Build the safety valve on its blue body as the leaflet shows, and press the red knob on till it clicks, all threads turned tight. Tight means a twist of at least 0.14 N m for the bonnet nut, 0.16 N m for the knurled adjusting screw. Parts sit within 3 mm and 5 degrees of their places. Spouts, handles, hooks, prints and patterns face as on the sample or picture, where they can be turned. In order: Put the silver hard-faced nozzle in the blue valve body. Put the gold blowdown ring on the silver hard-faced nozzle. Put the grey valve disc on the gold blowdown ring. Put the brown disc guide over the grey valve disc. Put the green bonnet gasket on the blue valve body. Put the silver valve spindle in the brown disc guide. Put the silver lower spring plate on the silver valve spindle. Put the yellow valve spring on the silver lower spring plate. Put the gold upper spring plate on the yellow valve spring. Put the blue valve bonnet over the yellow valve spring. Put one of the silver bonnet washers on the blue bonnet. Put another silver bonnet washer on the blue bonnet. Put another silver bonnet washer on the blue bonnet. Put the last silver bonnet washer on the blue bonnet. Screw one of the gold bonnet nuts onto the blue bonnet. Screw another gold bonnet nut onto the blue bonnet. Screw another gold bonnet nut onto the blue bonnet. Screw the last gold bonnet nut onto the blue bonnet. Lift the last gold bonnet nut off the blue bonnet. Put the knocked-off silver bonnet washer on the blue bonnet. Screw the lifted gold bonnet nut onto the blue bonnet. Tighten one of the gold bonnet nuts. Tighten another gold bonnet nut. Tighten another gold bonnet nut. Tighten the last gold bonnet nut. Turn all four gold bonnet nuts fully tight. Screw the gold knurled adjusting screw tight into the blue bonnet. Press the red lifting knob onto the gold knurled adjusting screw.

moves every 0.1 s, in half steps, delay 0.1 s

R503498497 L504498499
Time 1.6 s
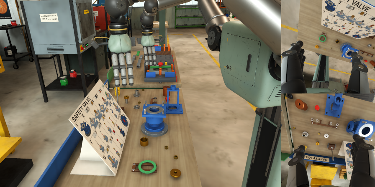C525 R506588559500600500518500402126t500425645i523574647m500574647r477574647e579499569 L480567434500600499483500598126t500576645i523426647m500426647r477426647e548494395

R503492497 L504494499
R503480500e496484499 L503482497e497486506
R503464500e496466501 L503466497e497468503
R503450497e494454500 L503452497e497458506
R504444496e496452496 L506444497e500456511
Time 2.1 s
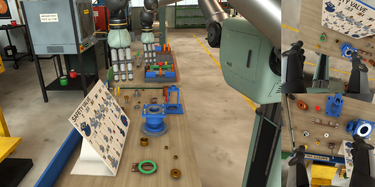C525 R506582559500600500518500402126t500425645i523574647m500574647r477574647e579495569 L480562434500600499483500598126t500576645i523426647m500426647r477426647e548490395

R503448497e497456497 L504448499e501458510
R501454499e496458499 L503456497e500460508
R501458499e496460499 L503458497e498462507
R501458499e494460500 L504458499e497462506
R504460499e496460501 L504460499e494464503
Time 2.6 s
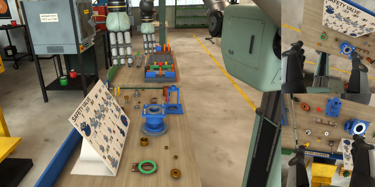C525 R506570559500600500518500402126t500425645i523574647m500574647r477574647e579483569 L480549434500600499482501598126t500576645i523426647m500426647r477426647e548478396

R504472499e493466504 L504472499e493468498
R503486497
hold
L503500497
hold
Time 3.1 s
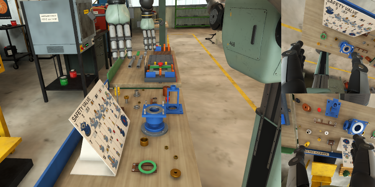C525 R506565559500600500518500402126t500425645i523574647m500574647r477574647e578476569 L480545434500600499483501598126t500576645i523426647m500426647r477426647e548471395

hold
hold
R504504493500490500500
R505524482500470500500
R505546468501448499500
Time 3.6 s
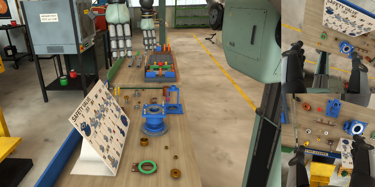C525 R506566558500600500524500403126t500425645i523574647m500574647r477574647e578476569 L480544434500600499483501598126t500576645i523426647m500426647r477426647e548471395

R508558456501434499500
R511556454500434500500
R512542463499448501500
R510520479499472501500
R506504492499490501500
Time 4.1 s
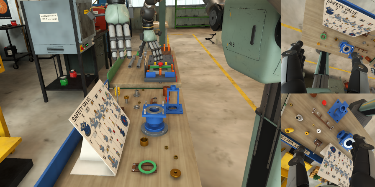C525 R507580549501600500569500428126t500425645i523574647m500574647r477574647e573479570 L480545434500600499483501598126t500576645i523426647m500426647r477426647e548471395

hold
hold
hold
R503498497
hold
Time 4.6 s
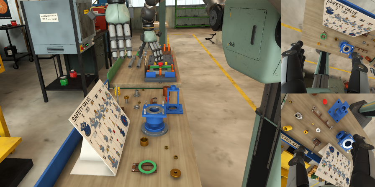C525 R507580548500600500570500429126t500425645i523574647m500574647r477574647e573480570 L480544434500600499483501598126t500576645i523426647m500426647r477426647e548471395

R507496496
hold
hold
hold
hold
B499497500
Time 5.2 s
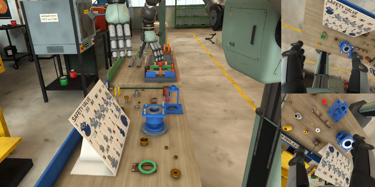C525 R508580548500600500570500429126t500425645i523574647m500574647r477574647e574480571 L480544434500600499483501598126t500576645i523426647m500426647r477426647e548471395

B498491498
B497482497
B495473495
B493465494
B492458493
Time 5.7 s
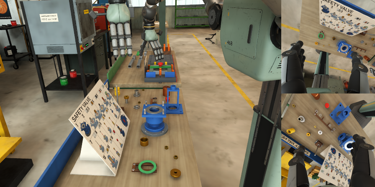C525 R509580557500600500570500428126t500425645i523574647m500574647r477574647e575480578 L480544444500600500484500599126t500576645i523426647m500426647r477426647e547471403

B491452492
B490448491
B490445491
B490444491
B489443490
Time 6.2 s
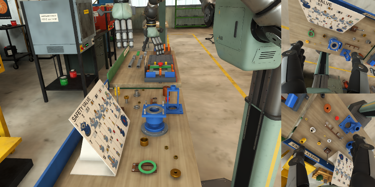C525 R513580589500600500567500426126t500425645i523574647m500574647r477574647e579480606 L480544477500600499487501599126t500576645i523426647m500426647r477426647e546471432

B489444490
B489446491
B490450492
B491455492
B493461493
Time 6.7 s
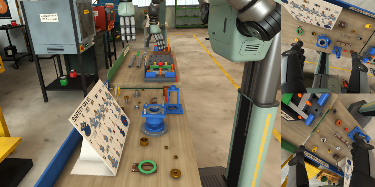C525 R518580623500600500565500424126t500425645i523574647m500574647r477574647e585480637 L482544512500600499490501600126t500576645i523426647m500426647r477426647e547471464

B494468494
B496476496
R503496494 B497484497
hold
hold
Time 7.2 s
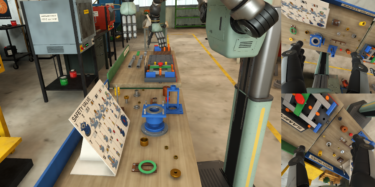C525 R521580639500600500563500423126t500425645i523574647m500574647r477574647e589479654 L483544528500600499492501600126t500576645i523426647m500426647r477426647e547471481

hold
hold
hold
hold
hold
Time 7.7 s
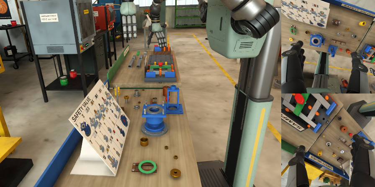C525 R521580638500600500563500423126t500425645i523574647m500574647r477574647e589480654 L483544527500600500492500600126t500576645i523426647m500426647r477426647e547471482

hold
hold
hold
Ri500504499r500504499
Ri500512494r500512494
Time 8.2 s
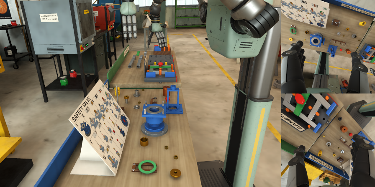C525 R521580638500600500563500423126t500425645i523574647m500574647r477574647e589480655 L483544527500600500492500600126t500576645i523426647m500426647r477426647e547471482

Ri500518490r500518490
Ri500517490r500517490
Ri500514491r500514491
Ri500511492r500511492
Ri500509493r500509493
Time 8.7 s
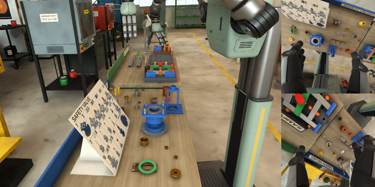C525 R521580638500600500563500423126t500424645i523595635m500574647r477595635e589480654 L483544528500600499492501600126t500576645i523426647m500426647r477426647e547471482

hold
hold
Li500497499r500497499
Li500488494r500488494
Li500486493r500482490
Li500481489r500481489
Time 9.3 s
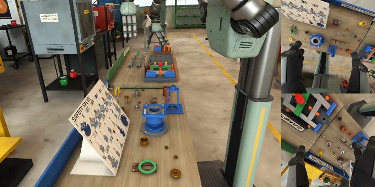C525 R522580638500600500563500423126t500424645i523603629m500574647r477603629e589480654 L483544528500600499492501600126t500576645i523420644m500426647r477419644e547471482

Li500486491r500486491
Li500487491r500490492
Li500491493r500492494
hold
hold
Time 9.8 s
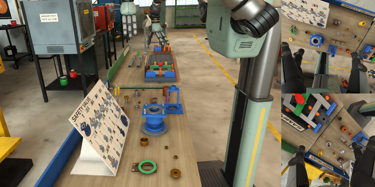C525 R521580638500600500563500423126t500424645i523603629m500574647r477603629e589480654 L483544528500600499492501600126t500576645i523399630m500426647r477399630e547471482

hold
R503498500499502501500
R506500503499506501500
R506502506497508500500
R507504507496510501500
R507504507494512503500
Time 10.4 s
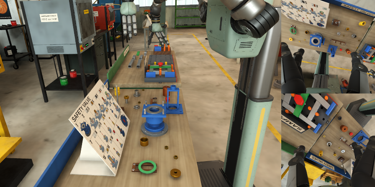C525 R522580639500600499560499420126t500424645i523603629m500574647r477603629e590481655 L483544528500600499492501600126t500576645i523398630m500426647r477398630e547471482

R507506507493514504500e515528519
R507510507491516503500e515532521
R507514507490520501500e515536521
R507516507489520503500e517538520
R506518503487522501500e519542523
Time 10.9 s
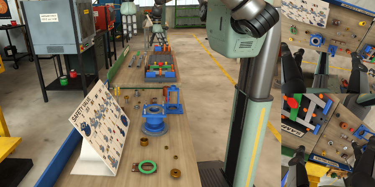C525 R523583642497600491548494413126t500424645i523603629m500574647r477603629e595487660 L483544528500600499492501600126t500576645i523398630m500426647r477398630e547471482

R506522497487522501500e512546521
R504526493486520500500e510550521
R502528490484520498500e507556521
R499530484484520498500e502560520
R495534477482520498500e498562518
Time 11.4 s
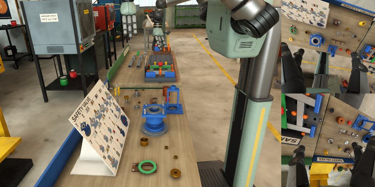C525 R523590641493597478530481406126t500424645i523603629m500574647r477603629e600500665 L483544528500600500492500600126t500576645i523398630m500426647r477398630e547471482

R492534469482518495500e488566517
R488532462483516494500e479564512
R485532456483514494500e476562509
R481530452483512494500e469560505
R477526447486510494500e462558504
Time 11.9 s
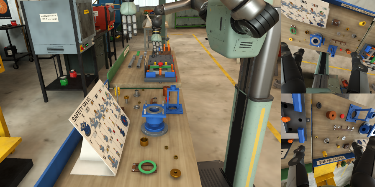C525 R520600633492593464513465407126t500424645i523603629m500574647r477603629e597516669 L483544528500600499492501600126t500576645i523398630m500426647r477398630e547471482

R477524444489508491500e453550498
R474520442489506491500e448542495
R474516442492506491500e445536492
R471510442494504491500e441530488 Le500502508
R473506446499502493500e439522486
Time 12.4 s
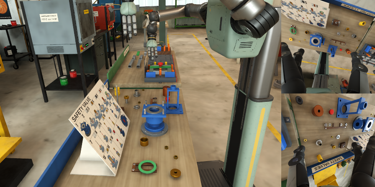C525 R512606618496588453503454412126t500424645i523603629m500574647r477603629e586529669 L483544528500600499492501600126t500576645i523398630m500426647r477398630e547471482

R470500446502500493500e434512483
R474500453503500492500e434500480 Le497504506
R470494460507500493500e438490476
R472490466510500496500e440486478
R474486473513500496500e442480475 Le498506510
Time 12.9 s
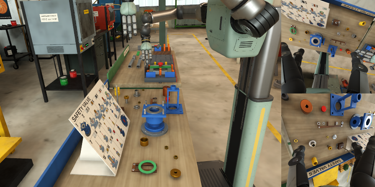C525 R504607605503589455499455411126t500424645i523603629m500574647r477603629e569530664 L483545528500600499492501600126t500576645i523398630m500426647r477398630e547471482

R476486478516500496500e444474474
R475484485517500497500e448468472
R476484493518500499500e454460472
R477486500520502500500e459462472
R479484504521502502500e462458470
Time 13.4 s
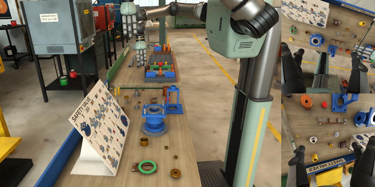C525 R496604601506594468497468405126t500424645i523603629m500574647r477603629e556522658 L483544528500600499492501600126t500576645i523398630m500426647r477398630e547471482

R481484510521502502500e468460473
R480480514520504503500e474458473
R483480517520504503500e478460474
R484478518518504505500e482462476
R486478517515504505500e485466479 L504498499
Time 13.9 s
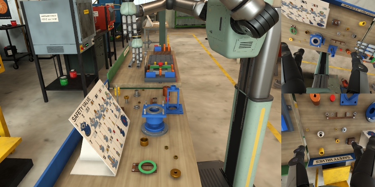C525 R490600605504599486495486401126t500424645i523603629m500574647r477603629e549511651 L483545528500600499492501600126t500576645i523398630m500426647r477398630e547471482

R486478517515504505500e486470480
R490482515513502504500e489476483
R494486511508502503500e492482486
R497488508507502502500
R499490504
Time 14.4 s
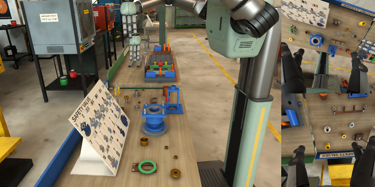C525 R486596610501600498492498400126t500424645i523603629m500574647r477603629e547504647 L483544528500600499492501600126t500576645i523398630m500426647r477398630e547471482

hold
R501498499501500501500
hold
hold
R503504497t500501500 L492492486t500499500m500501500
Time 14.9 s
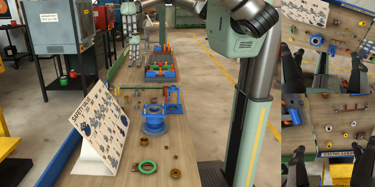C525 R486595611500600500491500400126t500424645i523603629m500574647r477603629e546503646 L483544528500600499492501600126t500576645i523398630m500426647r477398630e547471482

R503510497t500504500m500496500 L479492470t500496500m500504500
R503514497t500507500m500493500 L468520447500498500500t500493500m500508500
R503518497t500510500m500490500 L463556427t500490500m500510500
R501530496t500511500m500490500 L469586416500496500500t500489500m500510500
R500542494t500509500m500489500 L479604418501494501500t500491500m500510500
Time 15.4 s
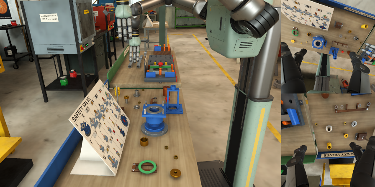C525 R486598611500600500491500400117t500431645i523603629m500566647r477603629e546504646 L476549518500600499491501600117t500569645i523398630m500434647r477398630e544474478

R500548497t500507499m500489499 L491610425501494501500t500492500m500510500
R503554500t500506499m500489499 L500616428500494500500t500494500m500511500
R503558500t500506500m500490500 L507614435499494501500t500494499m500511500e477548442
R504564499t500507500m500489500e482538493 L511618437499494501500t500494499m500511500e478556440
R503564497t500508500m500489500e482546493 L517616437501494501500t500493499m500510500e478564440
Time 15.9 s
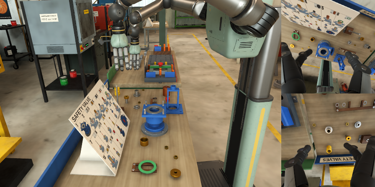C525 R485613610500600500491500400090t500443645i523603629m500550646r477603629e543511646 L473580498500600500486501599090t500557646i523398630m500450647r477398630e535486457

R501566496t500509500m500488500e483550494 L519618437501492501500t500492500m500505500e480578436
R501566496t500509500m500495500e483546491 L525620437500492500500t500491500m500504500e484584437
R500564497t500509500m500495500 L531618440500494500500t500491500e490580446
R501560499t500509500 L535614444501494501500t500498500m500508499e497584445
R504558499t500509499 L543616444500494500500t500484498i500502502m500530493r500502502e501584449
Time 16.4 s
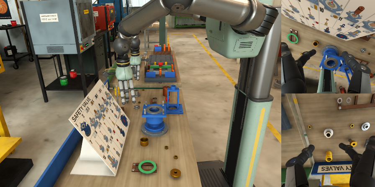C525 R485631610500600500491500400066t500453645i523603629m500538646r477603629e539522644 L477612482500600500479500598070t500547645i523398630m500459647r477398630e531505440

R503552497t500499500m500497500 L549614447500494500500t500501500i500500499m500499500r500499499
R500546497t500508499i500498502m500483497r500498502 L555610450t500499500r500499499e512574452
R500538497t500501500i500500499m500499500r500500499 L560602456501496501500t500497500i500498498m500489502
R503526497m500502501 L560586464t500498500i500498498m500494500
R504520499t500502500i500501499m500508501r500501499 L547562477499498501500t500499500m500497500e512548478
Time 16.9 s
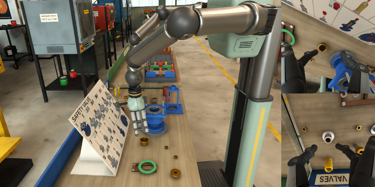C525 R485645610500600500491500400048t500461645i523602630m500527645r477602630e536529641 L490643468500600500475500597061t500542645i523401632m500463646r477399630e533526426

R501516499i500504496r500504496 L531538489t500502500e509542486
R501510499499500499500i500504496r500504496 L516518496m500498500
Rm500501500 Li500497498
R503498500 L501500499
Ri500504496r500504496 Li500496496
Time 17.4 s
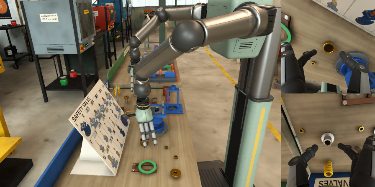C525 R485649610501600500491500400054t500463645i523600631m500534646r477600631e535532640 L497653465500600500474500597063t500541645i523401633m500461646r477399630e536534421

Ri500504496r500504496
Li500498498
R500498500 L501496499
L504496499
R501498501
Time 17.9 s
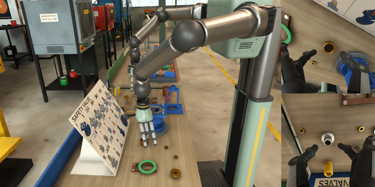C525 R485649610500600500491500400054t500463645i523600632m500535646r477600632e535532640 L497653465500600500474500597064t500542645i523398629m500460646r477399630e536533421

hold
L501498499
hold
R501506499t500503500i500503498m500497500r500503497 L501490496500498500500
R500522497t500505500m500495500 L502472487500492500500e513498482
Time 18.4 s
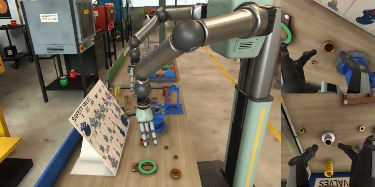C525 R484649610500600500491500400054t500463645i523600631m500535646r477600632e535532640 L497653464500600500474500597064t500542645i523397629m500460646r477399630e536533421

R501532496 L505462462500480500500e528502459
R504530496t500505500m500495500r500503497e494530491 L511460428500462500500e542492446
R506522497t500505500m500495500e499530496 L513466401500442500500e551488437
Rt500505500m500495500e500514497 L512474386501428501500
R501500499t500505500m500495500 L516490387501432499500
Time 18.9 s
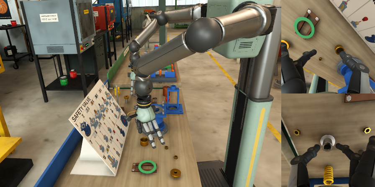C525 R484656610501600500491500400041t500469645i523602629m500528646r477599632e534537638 L498644447500600500442500581064t500542645i523397629m500460646r477399630e545531409

Rt500505500m500495500 L513498393500442500500
Rt500505500m500495500 L509504414500458500500
Rt500505500m500495500 L507510444500476500500
Rt500501500m500495500 L503508472
Rt500499500m500495500 L503502489499498499500
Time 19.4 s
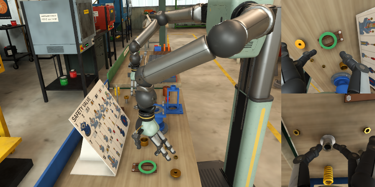C525 R484656610500600500491500400028t500475645i523602629m500521646r477599632e534537638 L500645425500600501414499552064t500542645i523397629m500460646r477399630e557532397

Rt500501500m500499500
Rt500509498i500497502m500489496r500502498
R501496501t500516495i500494505m500479491r500499501
R501494501t500520492i500494505m500473487r500496503
R503484500i500494505r500494504
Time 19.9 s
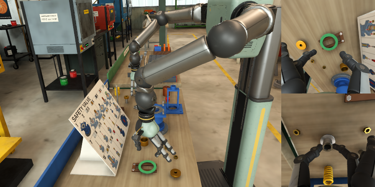C525 R484656610500600500491500400023t500477645i523599632m500518646r477597634e534537638 L501645424501600500414500551064t500542645i523397629m500460646r477399630e557532397

R506468497t500519493i500494505m500472487r500494504
R514450483i500493505r500493504
R529434461i500493504r500493504
R542428434i500493504r500493504
R550434413i500493504r500493504e490470490
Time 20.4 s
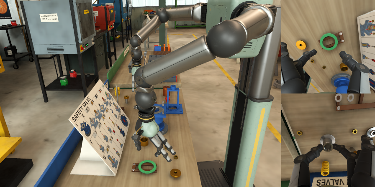C525 R488645604500600500491500400022t500478644i523589640m500518646r477587640e536533642 L500645424501600500414500552064t500542645i523397629m500460646r477399630e557532397

R551440398500500500500i500493504r500493504e476474476
R550446388i500493504r500493503e468482461
R546454386e460486447
R544458382e452478430 Le496498504
R540458380e450478420
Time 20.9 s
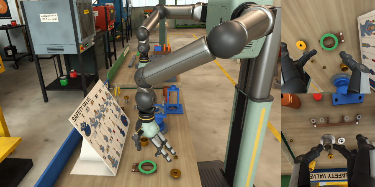C525 R501631575500600500491500400022t500478644i523580644m500518646r477578645e531527635 L501645424501600500414500552064t500542645i523397629m500460646r477399630e557533397

R539462379e452484410
R535468380e456490406
R530470379e461490396
R528474376e467486385
R525474373e475470374
